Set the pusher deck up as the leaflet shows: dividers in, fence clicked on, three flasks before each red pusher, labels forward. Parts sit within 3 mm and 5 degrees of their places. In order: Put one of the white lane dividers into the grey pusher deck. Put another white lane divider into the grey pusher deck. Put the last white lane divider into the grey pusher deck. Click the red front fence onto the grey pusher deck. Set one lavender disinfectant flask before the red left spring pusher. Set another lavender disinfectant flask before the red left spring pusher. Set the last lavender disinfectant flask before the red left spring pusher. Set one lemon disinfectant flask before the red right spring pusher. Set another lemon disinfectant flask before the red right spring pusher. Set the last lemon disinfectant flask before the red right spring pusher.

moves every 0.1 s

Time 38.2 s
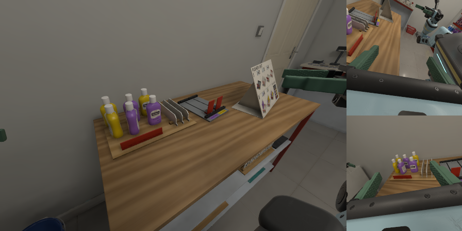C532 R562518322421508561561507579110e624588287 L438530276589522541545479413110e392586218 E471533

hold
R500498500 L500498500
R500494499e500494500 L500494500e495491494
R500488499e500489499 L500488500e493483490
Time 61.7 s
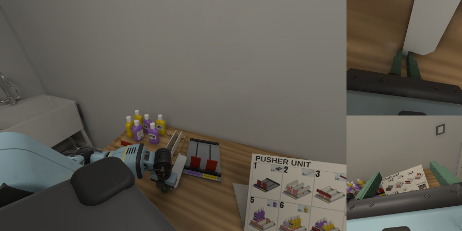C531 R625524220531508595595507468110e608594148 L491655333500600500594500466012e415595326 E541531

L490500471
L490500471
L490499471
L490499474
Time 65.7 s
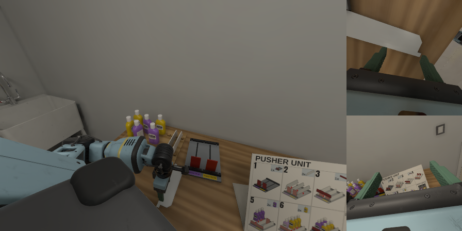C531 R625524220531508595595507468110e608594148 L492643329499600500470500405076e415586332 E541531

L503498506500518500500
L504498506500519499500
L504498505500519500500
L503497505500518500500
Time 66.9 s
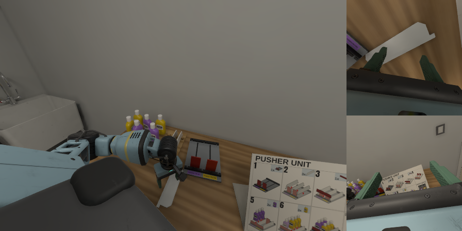C531 R625524220531508595595507468110e608594148 L497640336500600500410500456076e420583335 E541531

L504498506500518500500
L503498506499518500500
L503498505500519500500
L503498505500519500500
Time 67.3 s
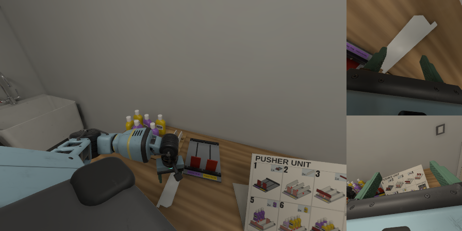C531 R625524220531508595595507468110e608594148 L498639338500600500402500482076e421582336 E541531

L503498505500518500500
L504497506500518500500
L504497506500519500500
L503498505500519500500
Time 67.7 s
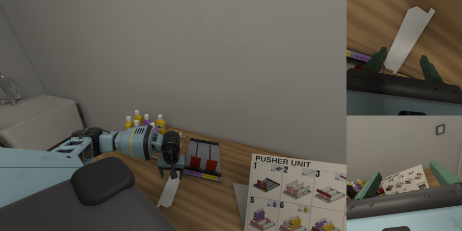C531 R625524220531508595595507468110e608594148 L500638341500600500401500514076e422581337 E541531

L503498505500517500500
L503498504500515500500
L502499503500511500500
L501499502500506500500
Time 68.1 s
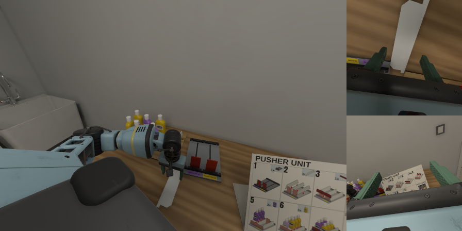C531 R625524220531508595595507468110e608594148 L501637342500600500406500533076e424581338 E541531

hold
hold
hold
L500516499500501499500
L500531499
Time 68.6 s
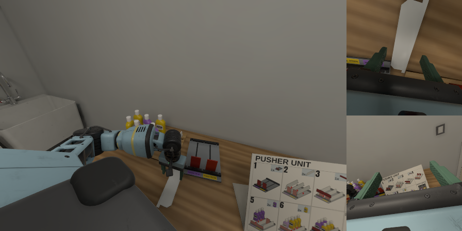C531 R625524220531508595595507468110e608594148 L501639343500600500406500534076e424581338 E541531

L499534499500501499500
L499527500
L499523499
L500519499501500499500
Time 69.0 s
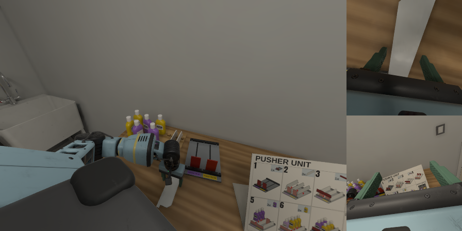C531 R625524220531508595595507468110e608594148 L501652342501600500406501535076e424586336 E541531

L500511499
L500503501
hold
L500500500
hold
L500501500
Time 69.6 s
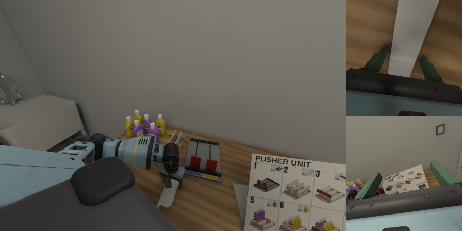C531 R625524220531508595595507468110e608594148 L501655342502600501406502535076e424587335 E541531

L500502500
L500503499
L500503499
L500503500
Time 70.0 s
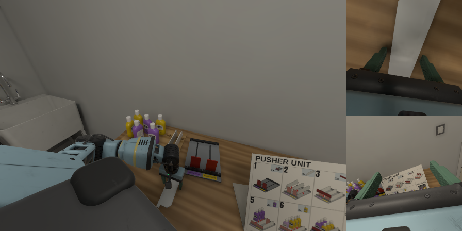C531 R625524220531508595595507468110e608594148 L501656342502600501406502535076e424587335 E541531

L500500500
hold
hold
hold
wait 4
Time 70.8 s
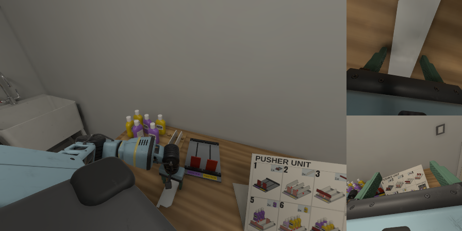C531 R625524220531508595595507468110e608594148 L501656342502600501406502535076e424587335 E541531

L500499500500500500460
L500499500500500500460
L500500501500500500460
L500500500500500500460
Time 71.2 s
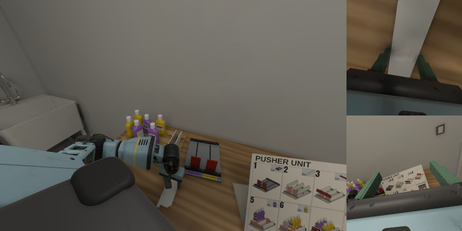C531 R625524220531508595595507468110e608594148 L501655342502600501406502535059e424587335 E541531

L500500500500500500490
L500500500500500500490
L500500500500500500490
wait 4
L500489500
L501477500
L505470499499499499500
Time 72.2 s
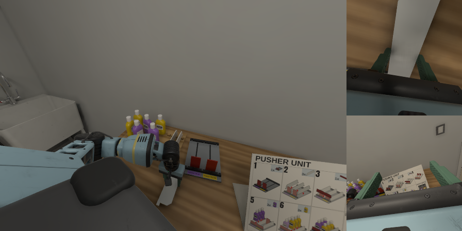C531 R625524220531508595595507468110e608594148 L501649342502600501406502535059e423585336 E541531

L509469496499497497500
L519464492498493494500
L529458488497490490500
L534456486497488488500
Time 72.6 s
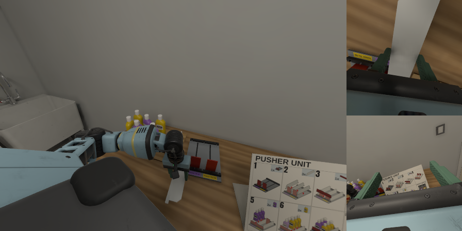C531 R625524220531508595595507468110e608594148 L510633338514599499404513524059e425582338 E541531

L535456486498487488500
L536456486499487487500
L537458485500487486500
L538458486501487486500
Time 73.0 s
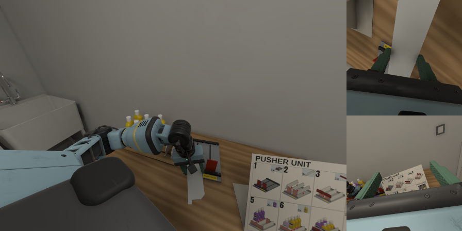C531 R625524220531508595595507468110e608594148 L524616333530595502405530507059e433582340 E541531

L538458486501487486500
L538458486501487486500
L537458486502487486500
L537458486502487486500
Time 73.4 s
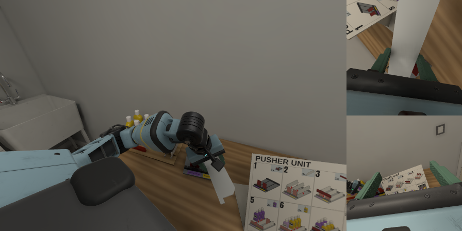C531 R625524220531508595595507468110e608594148 L542596326550586513415551488059e447583342 E541531

L537458486502487486500
L536458487502487486500
L534460488501488487500
L528467490501490489500
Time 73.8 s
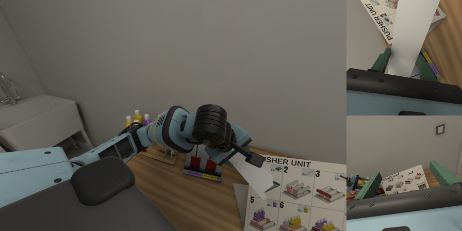C531 R625524220531508595595507468110e608594148 L557579321562575525430566474059e465580342 E541531

L519477493501493492500
L510488496
L503496499500499499500
hold
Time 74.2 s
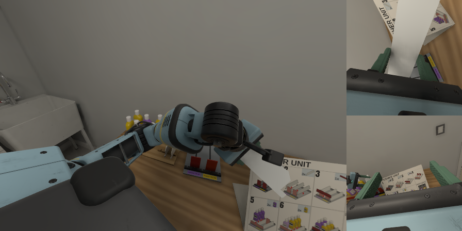C531 R625524220531508595595507468110e608594148 L560574319564571528435570471059e472578341 E541531

hold
R496509514501496504460
R491519529503492507460
R488525539504490510460
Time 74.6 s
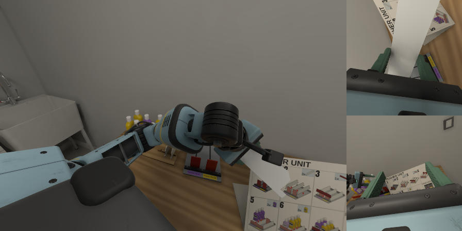C531 R623529228523508597596515476084e607597150 L560574319564571528435570471059e472578341 E541531

R486528543503489511460 L500500500
R483529544503488512473
R480529543503488512500
R477529542503488512500
